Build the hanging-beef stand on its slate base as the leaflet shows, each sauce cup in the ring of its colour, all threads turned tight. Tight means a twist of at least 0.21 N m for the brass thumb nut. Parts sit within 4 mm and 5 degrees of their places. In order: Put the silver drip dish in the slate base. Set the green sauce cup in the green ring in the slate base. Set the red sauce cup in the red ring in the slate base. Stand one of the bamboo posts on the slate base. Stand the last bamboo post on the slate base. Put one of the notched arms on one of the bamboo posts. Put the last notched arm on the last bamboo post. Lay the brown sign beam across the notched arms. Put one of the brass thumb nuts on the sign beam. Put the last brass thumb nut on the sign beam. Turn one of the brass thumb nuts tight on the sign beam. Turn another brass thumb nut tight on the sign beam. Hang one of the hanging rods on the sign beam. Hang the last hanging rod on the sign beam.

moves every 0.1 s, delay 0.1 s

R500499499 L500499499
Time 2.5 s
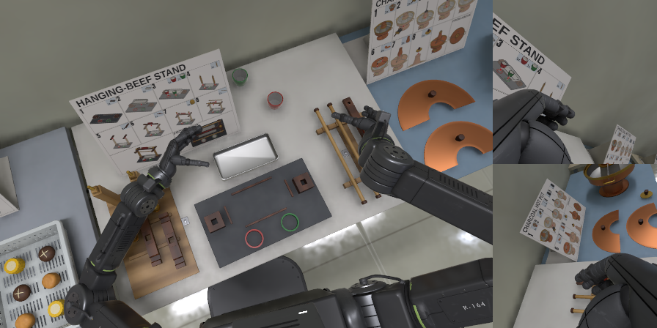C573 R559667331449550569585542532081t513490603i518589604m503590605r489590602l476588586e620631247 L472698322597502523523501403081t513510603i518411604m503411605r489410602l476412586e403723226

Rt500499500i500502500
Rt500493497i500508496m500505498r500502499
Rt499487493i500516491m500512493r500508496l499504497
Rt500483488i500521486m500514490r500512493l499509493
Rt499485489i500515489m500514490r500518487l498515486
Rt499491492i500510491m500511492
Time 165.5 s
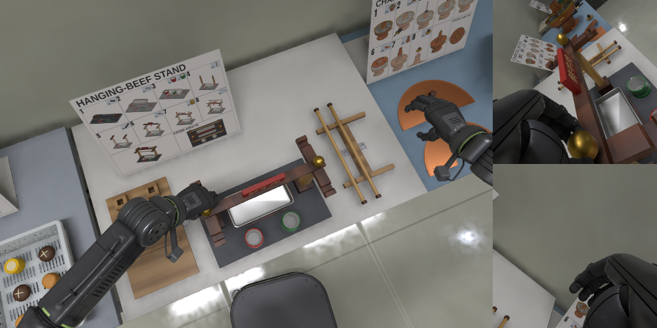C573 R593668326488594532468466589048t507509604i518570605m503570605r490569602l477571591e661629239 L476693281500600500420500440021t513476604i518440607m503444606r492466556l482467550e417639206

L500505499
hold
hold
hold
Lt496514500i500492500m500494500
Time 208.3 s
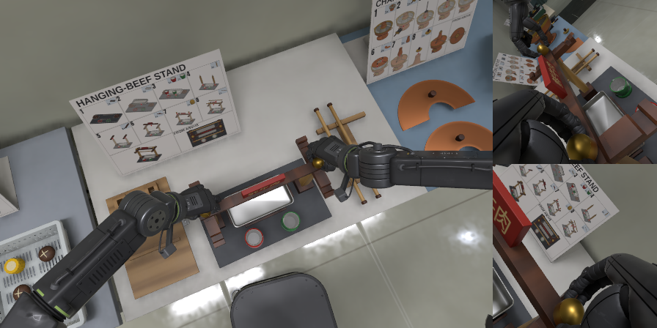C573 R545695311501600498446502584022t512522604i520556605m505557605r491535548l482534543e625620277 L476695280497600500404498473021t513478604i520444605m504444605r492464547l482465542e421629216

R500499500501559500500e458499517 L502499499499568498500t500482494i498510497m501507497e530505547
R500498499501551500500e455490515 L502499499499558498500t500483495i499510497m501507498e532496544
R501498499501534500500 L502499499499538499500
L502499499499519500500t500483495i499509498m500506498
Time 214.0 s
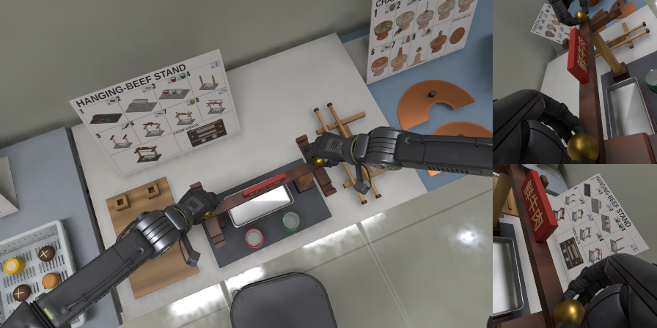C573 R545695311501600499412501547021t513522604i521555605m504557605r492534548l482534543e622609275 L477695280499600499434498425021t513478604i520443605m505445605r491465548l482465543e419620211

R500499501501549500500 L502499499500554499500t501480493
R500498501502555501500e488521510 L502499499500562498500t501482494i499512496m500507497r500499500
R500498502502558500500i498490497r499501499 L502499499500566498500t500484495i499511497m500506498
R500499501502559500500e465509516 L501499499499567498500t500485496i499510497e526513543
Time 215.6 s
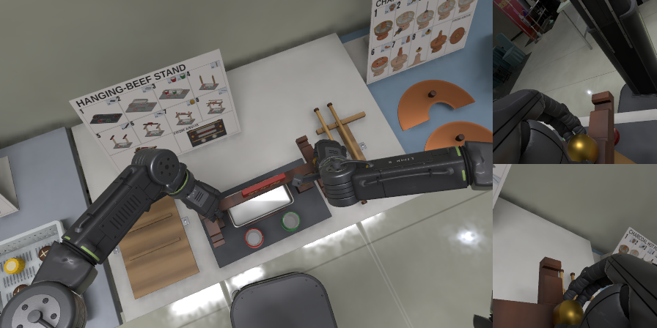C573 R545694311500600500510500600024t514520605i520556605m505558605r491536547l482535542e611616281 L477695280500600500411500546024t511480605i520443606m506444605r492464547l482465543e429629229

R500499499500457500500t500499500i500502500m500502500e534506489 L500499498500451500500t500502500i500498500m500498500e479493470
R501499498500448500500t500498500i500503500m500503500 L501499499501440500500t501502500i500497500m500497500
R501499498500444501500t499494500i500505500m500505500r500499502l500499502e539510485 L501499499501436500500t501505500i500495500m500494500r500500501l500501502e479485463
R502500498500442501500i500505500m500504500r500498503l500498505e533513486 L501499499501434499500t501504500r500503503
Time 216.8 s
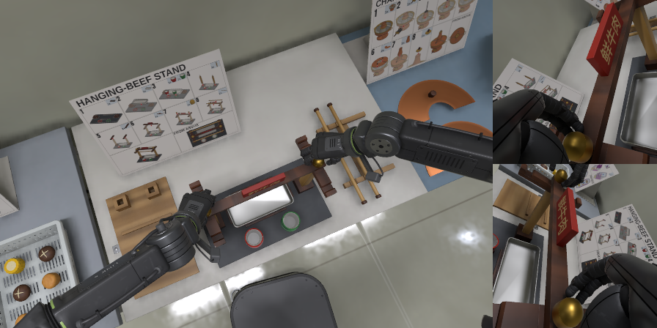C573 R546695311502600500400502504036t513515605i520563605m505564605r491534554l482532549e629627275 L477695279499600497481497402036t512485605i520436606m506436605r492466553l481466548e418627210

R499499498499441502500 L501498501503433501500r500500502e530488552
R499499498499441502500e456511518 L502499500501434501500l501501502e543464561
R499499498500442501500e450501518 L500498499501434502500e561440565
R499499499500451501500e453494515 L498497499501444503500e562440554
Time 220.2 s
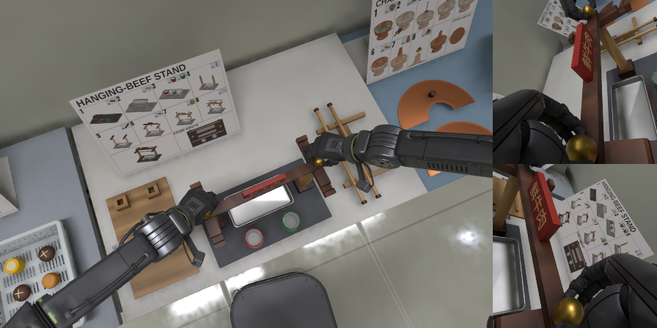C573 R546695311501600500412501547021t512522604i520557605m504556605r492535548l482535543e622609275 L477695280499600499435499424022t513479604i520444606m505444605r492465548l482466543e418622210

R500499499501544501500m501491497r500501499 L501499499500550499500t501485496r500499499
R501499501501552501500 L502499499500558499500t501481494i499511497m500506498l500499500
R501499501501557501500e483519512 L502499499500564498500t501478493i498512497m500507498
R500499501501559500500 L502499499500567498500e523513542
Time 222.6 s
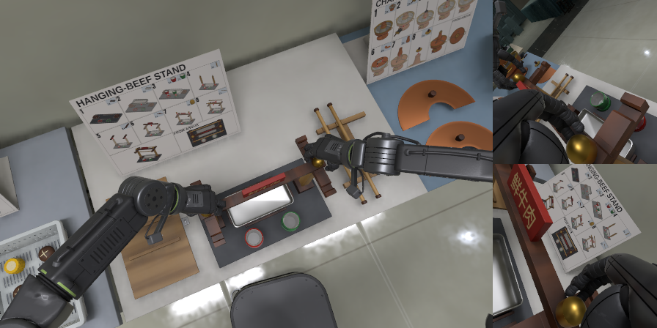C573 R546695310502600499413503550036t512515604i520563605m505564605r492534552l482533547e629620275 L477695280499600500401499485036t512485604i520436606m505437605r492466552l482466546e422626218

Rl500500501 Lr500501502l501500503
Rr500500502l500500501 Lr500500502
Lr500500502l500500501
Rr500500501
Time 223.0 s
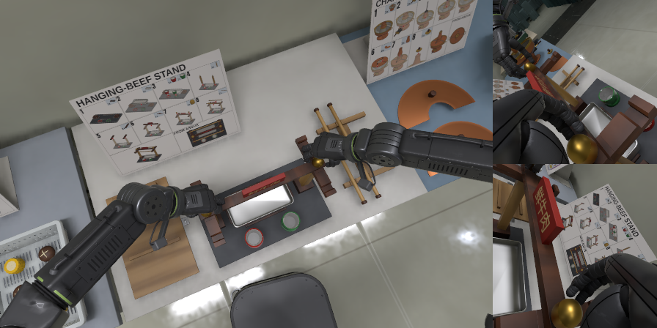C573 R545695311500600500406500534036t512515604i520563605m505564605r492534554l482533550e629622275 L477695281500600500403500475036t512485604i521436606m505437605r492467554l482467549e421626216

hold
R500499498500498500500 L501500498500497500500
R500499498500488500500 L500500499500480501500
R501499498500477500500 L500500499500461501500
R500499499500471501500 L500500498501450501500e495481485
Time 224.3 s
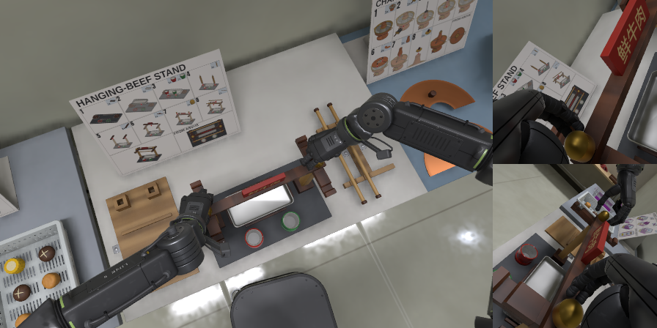C573 R545695311500600499412499453036t512515604i520563605m505564605r492534555l482533550e619634280 L477695280500600498510498401037t512485604i520436606m505436605r492466555l482467550e421629216

R500499499501461500500e464498512 L502498500501433502500e555444567
R500500498500464500500e464492511 L499498500501438503500e565434562
R501500498500472500500e469486509 L496497500501451504500e559445546
R501499498500482500500e477486506 L496497499501467504500e542466528
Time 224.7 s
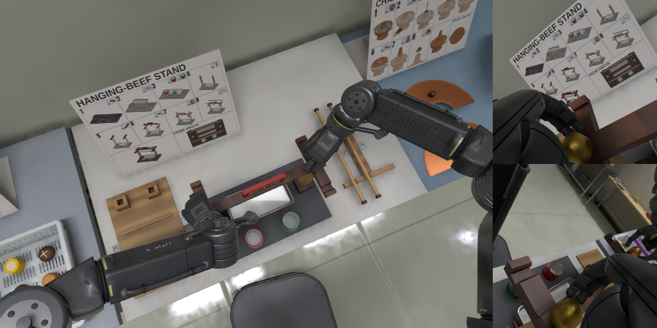C573 R545695311500600499439499420036t512515604i520563605m505564605r492534555l482533550e609633283 L478696280503600499572498431037t512485604i520436606m505436605r492466555l482467550e437612235

R500499499501491500500 L497498498500482503500e524484515
hold
hold
hold
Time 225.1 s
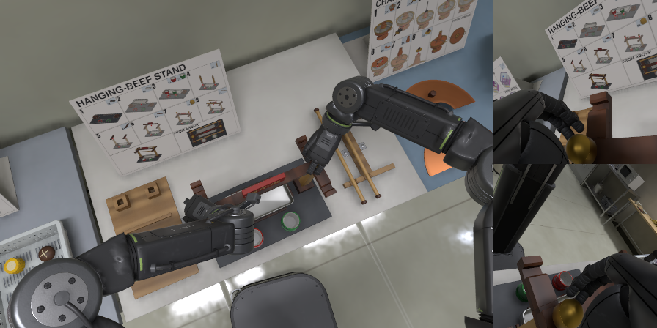C573 R545695311499600500449499414036t512515604i520563605m505564605r492534555l482533550e606630284 L477695280500600500586500448037t512485604i520436606m505436605r492466555l482467550e443608239

hold
Rt500502500i500499500m500498500 Lt500499500i499503499m500502500
Rt500505500i500495500m500495500 Lt500495500i499507499m500505500
R500499498
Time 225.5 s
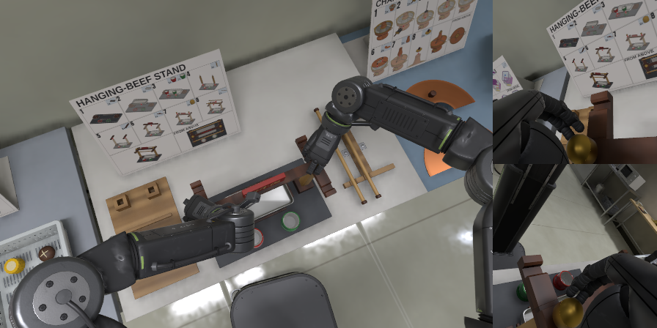C573 R545695311500600500449500414035t512515604i520563605m505563605r492534555l482533550e606630284 L477695280499600500586500449035t512485604i520437605m505437605r492466555l482467550e443608239

Rt500505500i500495500m500495500 Li500504500m500505500
Rt500504500i500495500m500495500 Lt500496500i500504500m500505500
Rt500504500i500495500m500495500 Lm500505500
Ri500498499m500498499 Lt500501500i500499500m500505500
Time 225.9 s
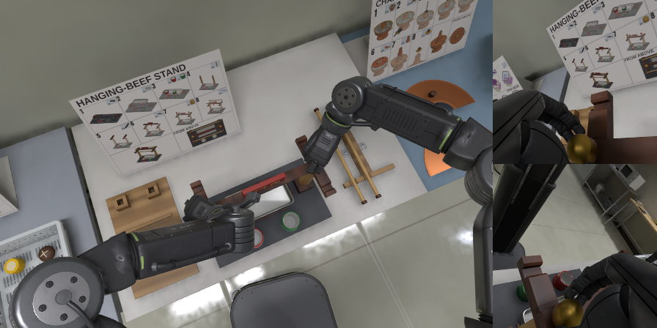C573 R545695311500600500449500414025t512519605i520557606m505557606r492534555l482533550e606630284 L477695280499600500586500449025t512481604i520443605m505443605r492466555l482467550e443608239

Rt502517495i499494498m500493497r500500499l501500499 Lt500496499i500501500m500502499
Rt503528489i499488496m500488494r500500497l501500498 Lt502483496i499507498m500507497r500500498l500500499
Rt504532486i498485495m500486493 Lt503475492i499511497m500509495l501500498
Rt503531487i498483495m499483493l500500498 Lt502481494i499509497m500508496r500500497
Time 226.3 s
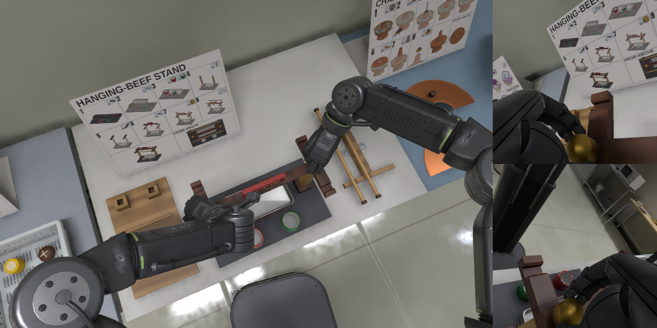C573 R545695311500600500449500414021t513523604i520557605m506557605r492534553l483533548e606630284 L477695280499600500586500449022t513479604i520444605m505445605r492466554l482467549e443608239

R500499498500506500500r500500498l500500498 L500499499500506500500t502479493i499511497m499510496l501500498e500494498
R500499498500515500500r500500498 L500499499500514500500r500500498l500500498
R501499499500531500500r500500498l500500498e524495494 L500499499500529500500t502479493m499511496r500500498l500500498e488489486
R501499499500546500500 L500499498500545499500t502478493i498512497r500500498l500500498
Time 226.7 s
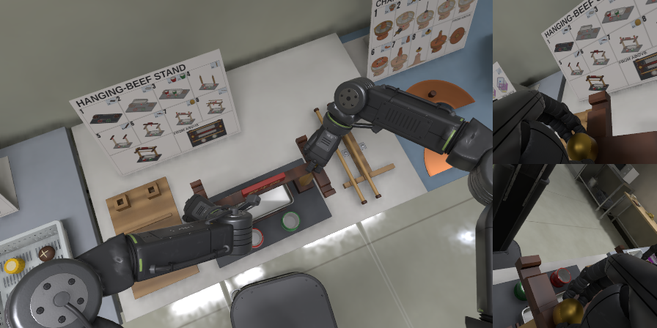C573 R545695311500600500437500422020t512523604i521555605m504556605r492534551l482533546e609630283 L477695281499600500578500437021t513478604i520444605m505445605r492467552l482467547e442606237

R501499499500558500500r499500498l500501498 L501499498500556499500t502477492i498512496r500500498e456513461
R500499498500564500500 L501500497500561499500t502474490i498514495m500512495r500500498l500499498e445531450
R500499498500564501500 L500500498500561500500t503471488i498515495m500513494r500499498e444542445
R500499499500562501500t505531487r500501498l500501498e525474486 L498500498501560500500e456541447
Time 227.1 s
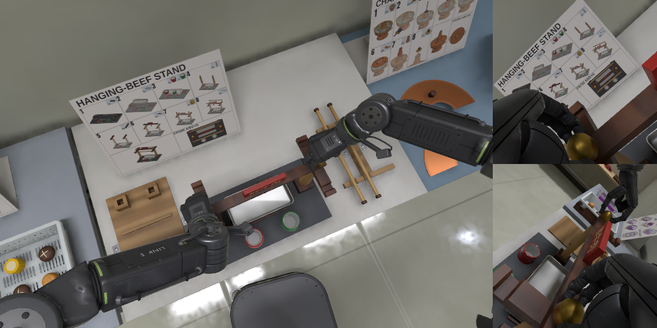C573 R545695311502600500402502478020t511523604i521555605m504556605r491534549l482534544e623624278 L478695280500600498525499403021t513478604i520444605m505446605r492467549l482466544e427612224

R500499499500555502500 L498499499502554500500i498515495r500499499l500499499e467533455
R499499499500546502500e494461495 L498499500502545499500t502471488r500499499e479525467
R500499498500539502500e480454498 L499499500501538499500e487517478
R500499497500534501500e482466499 L499500500500534499500
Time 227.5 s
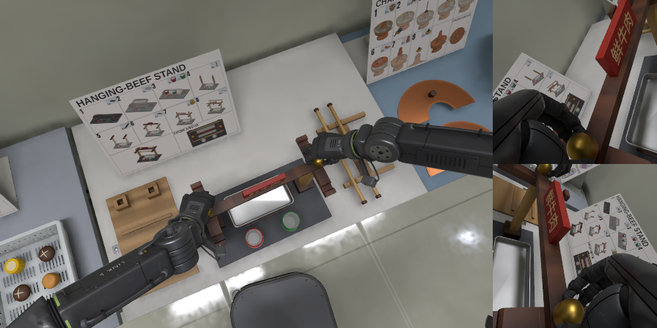C573 R545695312501600500406501534020t512522604i521555605m504556605r492535547l482535543e623612276 L477695280499600499471499404020t513478604i520444605m505446605r492465548l482465543e419621211

R500500496499535500500i497484494m501485493r500501499e500497499 L499500499500535499500
R500500497499540500500e516530500 L500500500500539499500r499499499l500499499e500498500
R501499500501547501500e518546502 L501499501500543500500e499513501
R502499502502555501500 L501499501500550499500
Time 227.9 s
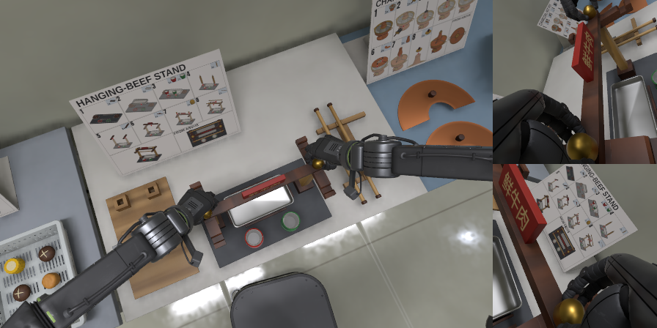C573 R545695310501600498423502564020t511522604i521555605m504556605r492536547l482535543e623611275 L477695280499600499439499421020t513478604i520444605m505446605r492465547l482465543e419620210

R501499503502561500500 L500499500500557499500
R500498502501565500500t507531486e466512517 L500499499500562498500
R499499500501565500500e451498519 L501499498500563497500
R500498499501550500500e457489514 L502499498500549497500
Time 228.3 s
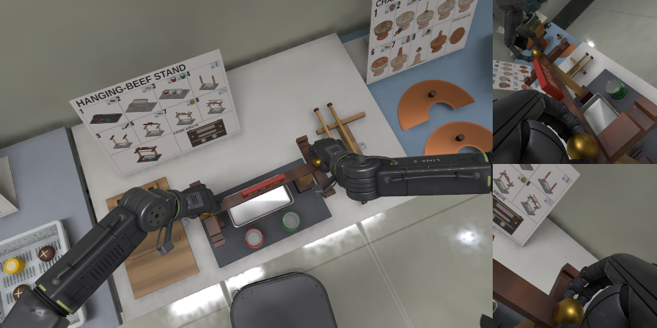C573 R545695311500600498479502598020t512522604i522555605m505556605r492536547l482535543e622621278 L476695281498600500404498471020t514477604i520443605m505445605r491464547l482464543e419628214

R501498498501530499500
L501498497500513499500
L501498497t500472488i498517494
hold
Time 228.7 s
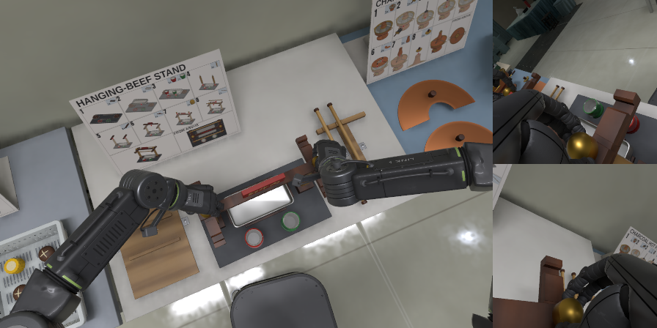C573 R545695311499600499513501599020t513523604i522555605m505556605r492536547l482535543e612618282 L477695281500600500400500504020t514477604i520443605m505445605r491464547l482464543e422631220

hold
hold
Ri496483494m500485494 L500499499500508500500
L500499498500517500500
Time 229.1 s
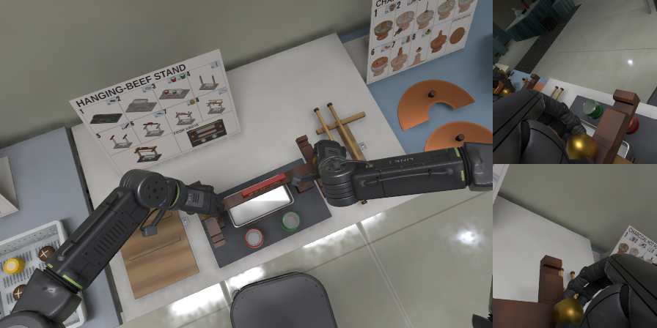C573 R545695311500600499514501599020t513523604i522555605m505556605r492536547l482535543e611618282 L477695280500600500400500505020t513477604i520443605m505445605r491464547l482464543e423631220

L501499498500529501500
L500499499500535501500e519498528
L500499499499529500500
R500499499
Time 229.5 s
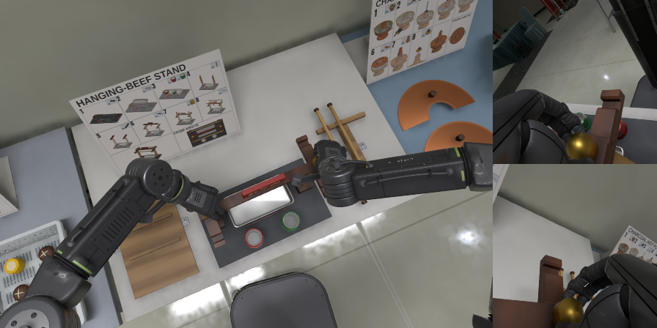C573 R545695311500600499514501599020t513523604i522555605m505556605r492536547l482535543e611618282 L477695281500600500406500535020t513477604i520443605m505445605r491464547l482464543e426632225

hold
hold
hold
hold
R500499499500497500500t503516495i497491497m500492497 L500499498501499501500t499485496i499509498m500507498
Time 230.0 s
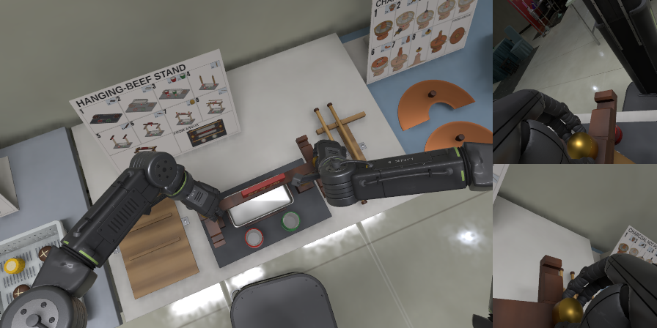C573 R545695311500600499514501599020t513523604i522555605m505556605r492536547l482535543e611618282 L477695281500600500410501544020t514477604i520443605m504445605r491464547l482464543e428631229

R500499499500490500500t500501500i500499500m500499500 L500499498501495501500t499500500i500501500m500501500
R500499499500473500500t500499500i500501500m500501500 L500499498500487500500t500501500i500499500m500499500
R500499498500456500500t500499500i501502500m500502500e533496488 L500499498500478500500t500501500i500498500m500498500
R501499498500443501500t500499500i500502500m500502500e541503484 L500499498500472500500t501501500i500498500m500498500
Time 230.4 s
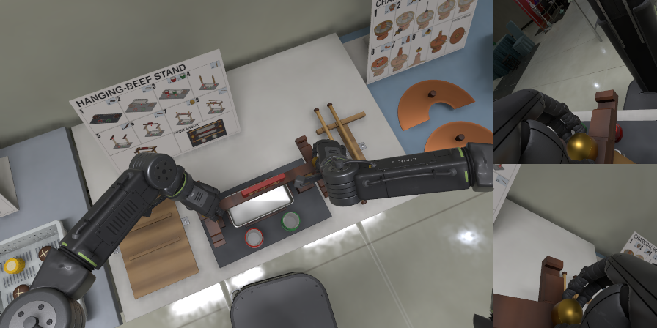C573 R545695311500600499497501600025t513520605i522557605m505557605r492536547l482535543e616618280 L477695281500600500407500537024t513480604i520442605m504444605r491464547l482464543e427631226

R501499498500437501500t500498500i500503500m500503500 L500499498500469500500t501502500i500497500m500498500
R502499498500437501500t499493500i499506500m500507500r500500502l500499503e533505485 L500499499500469500500t500506500i500494500m500494500r500500502l500501503
R502499499501439501500t499494500m500507500r500499503 L500499499500470500500t499506500i500496500m501494500r500501503
R501499500501445502500t499497500i499504500m500504500r500498506l500498505e508496495 L500499499501473499500t499504500r500501506l500501503e491493484
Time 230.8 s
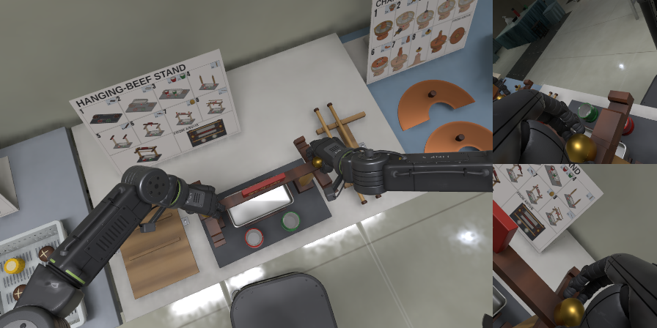C573 R545695311502600498442503581030t513518605i522560605m505561606r492536547l482535543e625618276 L477695280499600500400499508029t514482604i521438605m504441605r491464547l482465543e423630221

R500498502502450503500i499501500m501500500r500499503l500499503e507511498 L500499499501475499500m501498500r500501505l501502504
R499497503501453503500e507527500 L500499499501477499500l501501503
R499498501500449502500i499500500r500500502l501500501 L501499499500475500500t500499500
R500498500500443502500m500499500l501500501 L501499499500472500500i499500500r500500502l500500501
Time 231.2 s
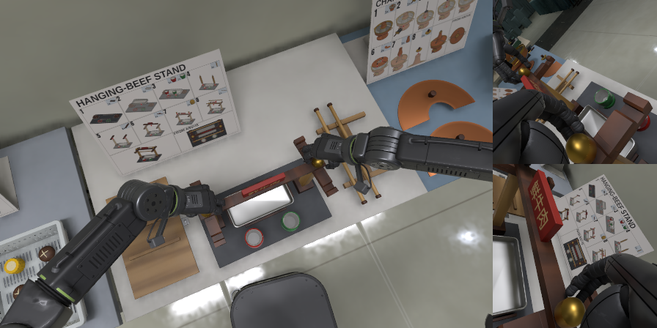C573 R546695311502600500404502529037t512514605i520563605m506564606r492534551l481533547e629624275 L477695280500600500403500475037t513486604i521436605m505436605r491466553l482467548e420627215

R500498498500437503500 L501499499500470500500l500500501
R499498498499435503500r500500502l500500501e467526516 L500500498500469500500l500500501
R499498498499434503500l500500502e455514519 L500500498500468500500
R498498498499435502500r500500502e446503520 L500499498500469500500e498493494
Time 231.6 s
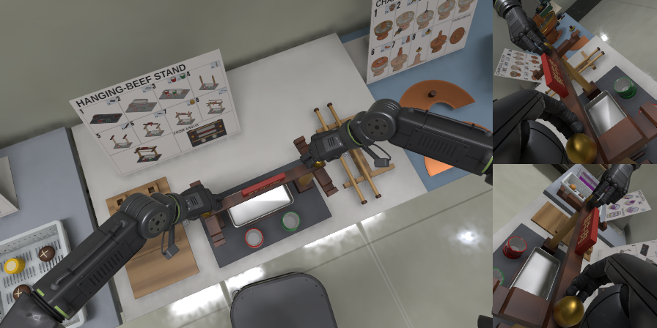C573 R546695311501600500405501470036t512515605i520563605m505564605r492534554l482533548e624632278 L477695281499600500414499449036t513485604i520436605m505436605r491466555l482467549e419625212

R499498498500446501500e448495518 L501498499501474499500
R499499498500460500500e459489512 L501498499501481499500l501500501
R500499499501477499500 L501497499501489499500
hold
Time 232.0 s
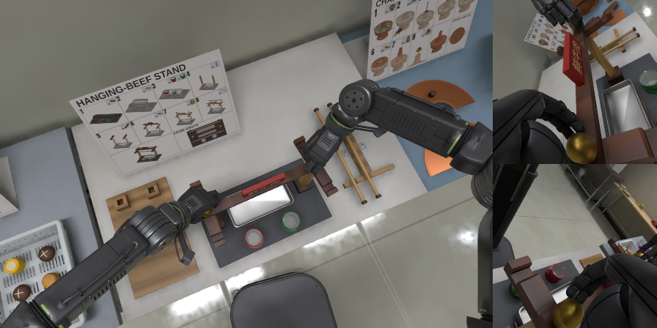C573 R545695311499600499443499418036t512515605i520563605m505563605r492534555l482533550e607631284 L476695281500600500435500424036t513485604i520436605m505436605r491466555l482467550e418623209

hold
R502499499500498500500
R502500499500499500500
L501500499
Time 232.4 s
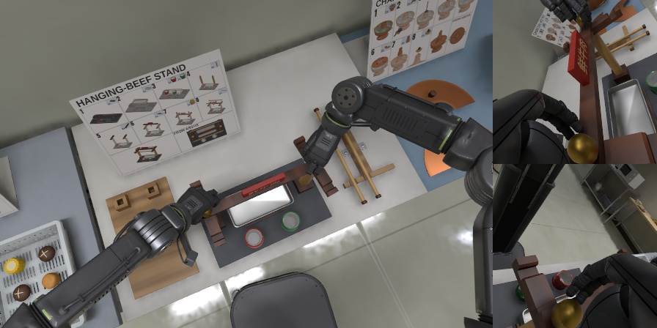C573 R545695311499600500449500414036t512515605i520563605m505563605r492534555l482533550e606630284 L477695280500600500437500422036t513485604i520436605m505436605r491466555l482467550e418623209

hold
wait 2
R501499499 L502500498
hold
hold
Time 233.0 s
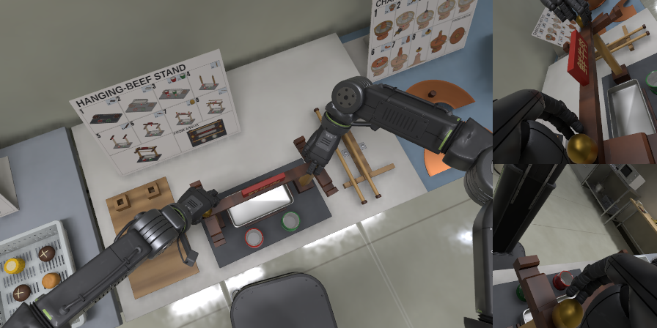C573 R545695311500600500449500414036t512515605i520563605m505563605r492534555l482533550e606630284 L477695280500600500437500422036t513485604i520436605m505436605r491466555l482467550e418623209

hold
Rt500502500i500498500m500498500 Lt500499500i500502500m500502500
Rt500506500i500495500m500494500 Lt500495500i500505500m500506500
hold
Rt500505500i500495500m500494500 Li500505500m500506500
Rt500505500i500495500m500494500 Lt500497500i500505500m500506500
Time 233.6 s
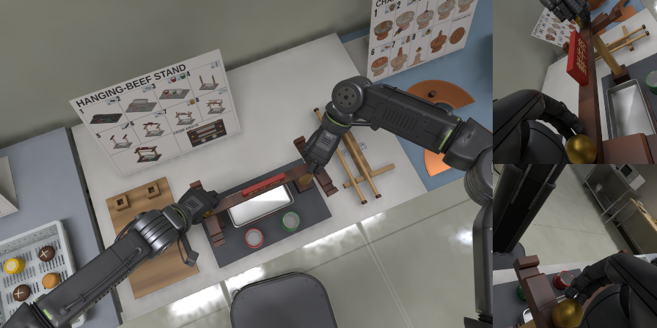C573 R545695311500600500449500414027t513519605i520559605m505558606r492534555l482533550e606630284 L477695280500600500437500422027t513481604i520440605m505441606r491466555l482467550e418623209

Rt500500499i500495500m500499500 Lt500497500i500505500m500501500
Rt500503499i500498500m500498499 Lt500499500i500502500m500502499
Rt501517496i499494498m499492497r500500498l500500499 Lt501486497i499506498m499508497r500500499l500500499
Rt503528490i498489496m499487494l501500498 Lt502475491i499512496m499514494r500500497l500500498
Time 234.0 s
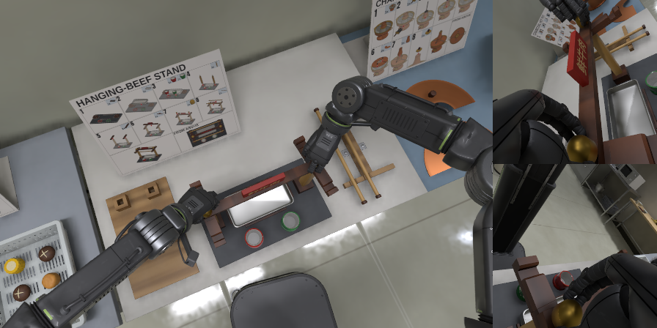C573 R545695311500600500449500414025t513519604i520556606m505557606r492534555l482533550e606630284 L477695280500600500437500422025t513480605i520443606m506443606r491466555l482467550e418623209

Rt502524492m499488495r500500497 Lt502478492i499511496m499512495
R500499498500501500500t502523492m500487495l501500498 Lt502478493i499512497m500513495l501500498
R500499498500506500500r500500498l501500498 Lt502478493m500514495r500500498l501500498
R501499498500515500500r500500498 L501499498500501501500t502477492r500500498
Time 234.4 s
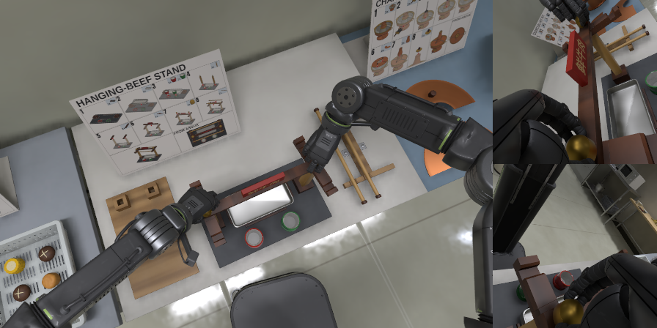C573 R545695311500600500448500414021t513522604i519556605m505556605r492534553l483533548e606630284 L477695280500600500437500422021t513478604i520445605m505444605r491466553l482467548e418623209

R501499499500531500500i499489497r500500498l500500498e524495494 L501499499500504501500t502476491i498511496r500500498l500500498e501500503
R501499499500546500500 L501499499500506500500t502475491i498512496m499514494r500500498l500500498e502499504
R501499499500558500500t503526491i499488496m499486494r500500498l500500498 L501499499500508500500r500500498
R501499499500564500500t503528489i498486496m499484494r500500498e541481483 L501499499500508500500t501474490r500499498l500500498
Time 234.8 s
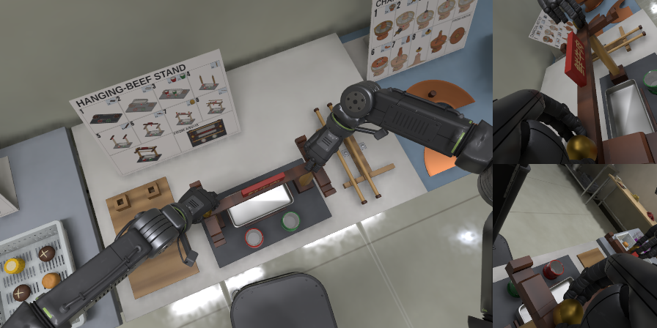C573 R545695311501600500422501438021t512522604i520555605m505556605r492534551l482533546e616628281 L477695280500600500434500425021t514478604i520445605m505444605r492466550l482467545e418623210

R501499499500566501500t504531487i498485495m499483493r500500498l500501498 L501499499500509500500m500515494r500499498
R501499499500566501500 L500499499500509500500t501473490i498513496l500499499
R500499498500556502500r500501499e505457490 L500499499500508500500t501472489i497514495m500516493r500499498l500499499
R499499498500544503500l500501499 L500499499500506500500t501470487i497515494m500517492
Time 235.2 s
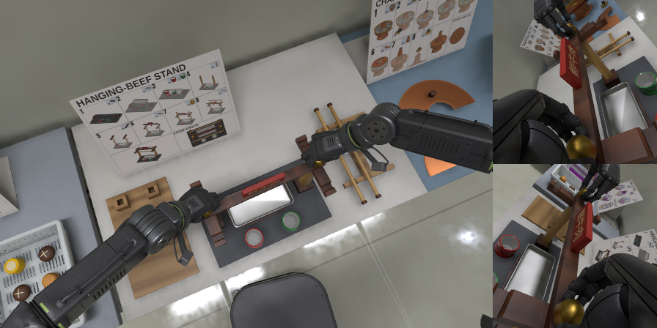C573 R545695311502600500400502506020t512522604i521555605m504556605r492534549l482534544e624617276 L477695280500600500427500432020t515477604i521445605m504444605r492465548l482466544e418623210

R500499498500533502500e478454497 L501499499500505500500t500470487l500499499
R501499498500528501500r499501499e477465499 L501499499500504500500t499470487
R501500497500526500500e493488499 L501499498500504500500m500516493r500499500
R500500496499534500500e517525500 L501499498500505500500
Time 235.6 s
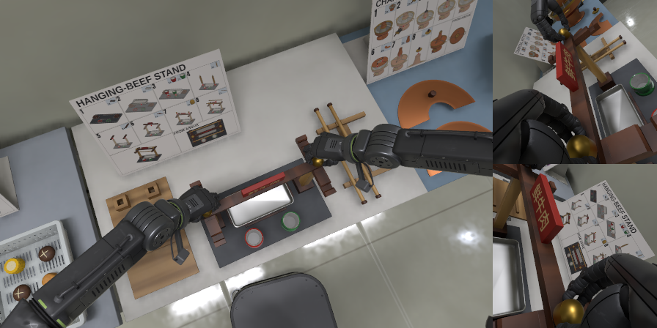C573 R545695311501600500410501544020t512522604i521555605m504556605r492535548l482535543e619605275 L477695280500600500423500436020t516477604i520445605m504445605r492464547l482465543e418624210

R500500498500547500500e526551502 L501499499500506500500
R502499502501560501500 L501499499500508500500
R502499503503566501500 L501499499500509500500t497470487
R501499502503568500500e472517516 L500499499500509500500
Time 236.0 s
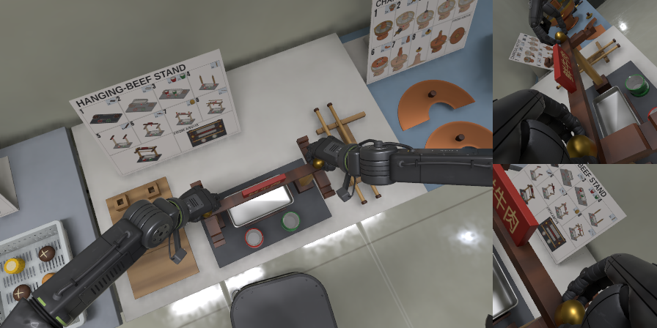C573 R545695310501600498443502582020t511522604i521554605m504556605r491535547l482535543e624619277 L477695280500600500419500441020t517477604i519445605m504445605r492464547l482465543e418625211

R500499501502567500500e452501519 L500499499500509500500
R501499500501553500500e455491515 L500499499500507500500
R501498499501533499500t506532486m500483492r500501499 Lt495471487
R502498499501515499500 L501499498
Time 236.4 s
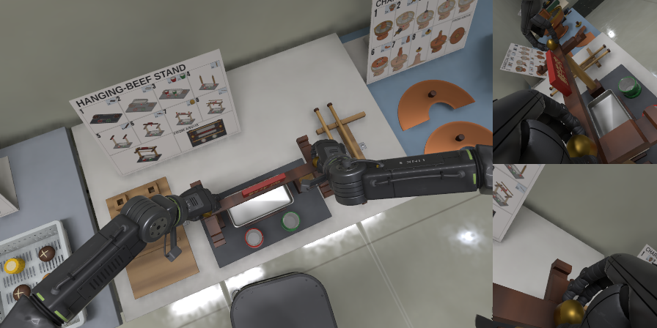C573 R545695311499600499506501600020t511522604i521554605m504556605r491535547l482535543e612618281 L477695280500600500414500449020t517477604i519444605m504445605r492464547l482465543e419626212

hold
Lt493471487
hold
hold
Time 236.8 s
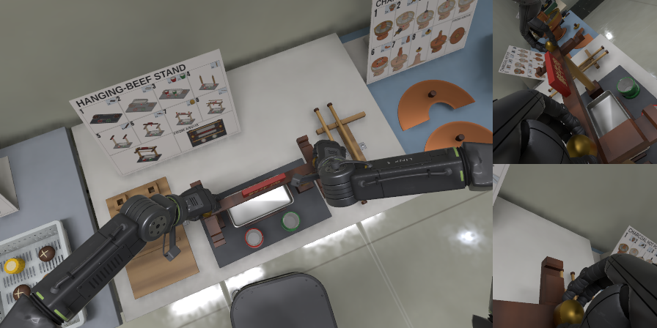C573 R545695311500600500514500599020t511522604i521554605m504556605r491536547l482535543e610618282 L477695280500600500414500449020t517477604i519444605m504445605r492464547l482465543e418626211

L501499499500508500500
L501499499500516500500t492471487
L501499499500518500500
L501499499500515500500
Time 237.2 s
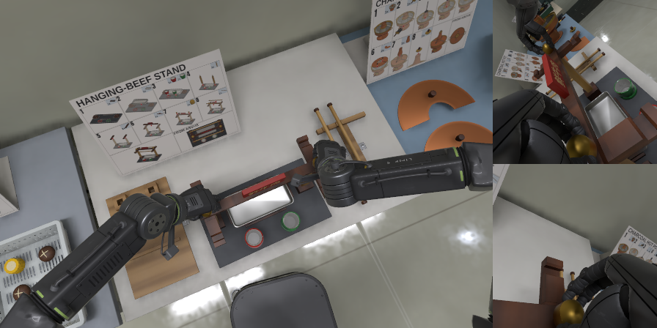C573 R545695311500600500514500599020t511522604i521554605m504556605r491536547l482535543e610618282 L477695280500600500411500455020t516477604i519444605m504445605r492464547l482465543e419627212

Rt507532486i496485494 L501499498500510500500
hold
Lt491471487i499516495
hold
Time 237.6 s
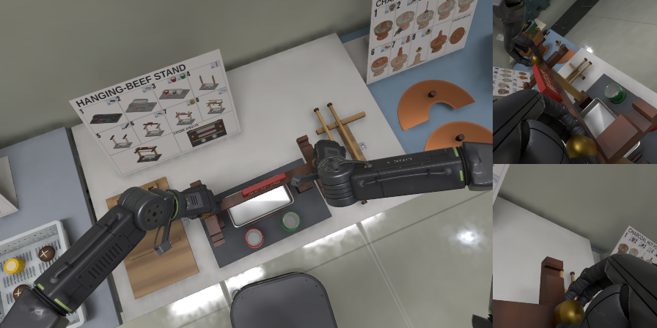C573 R545695311500600500514500599020t512522604i519554605m504556605r491536547l482535543e610618282 L477695280500600500406500467020t516477604i519444605m503445605r492464547l482465543e419628213

L501499499
Lt490471487
Lt496485496i499508498m501509497
Lt501500500i499500500m500501500
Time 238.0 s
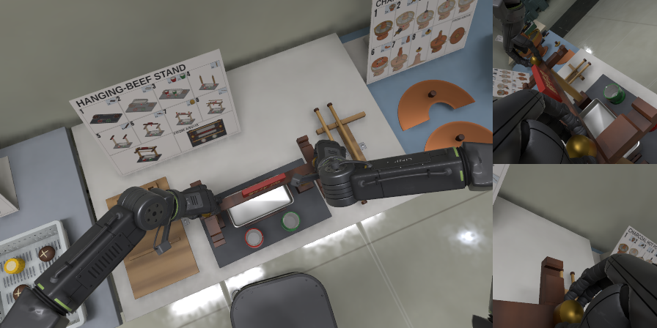C573 R545695311500600500514500599020t513522604i519555605m504555605r491536547l482535543e610618282 L477695280500600500406500467019t515477604i521445605m503445605r492464547l482465543e419628214

Lt500501500i500499500m500499500
Rt504532486i499485494 Lt499501500i500498500m500498500
Lt499501500i500498500m500498500
Lt499502500i500497500m500498500
Lt498509500i500492500m500491500r500502502l500501503
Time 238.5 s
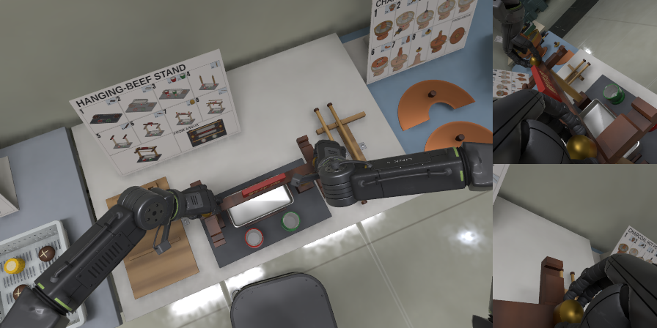C573 R545695311500600500514500599020t513522604i520554605m504555605r491536547l482535543e610618282 L477695280500600500405500468025t517480604i521442605m503442606r492464547l482465543e419628214

Lt497509500m501492499r500501502
Lt497506500i499495500m502494499r500502505l501502505
Lr500500504l500500503
Lr500501503
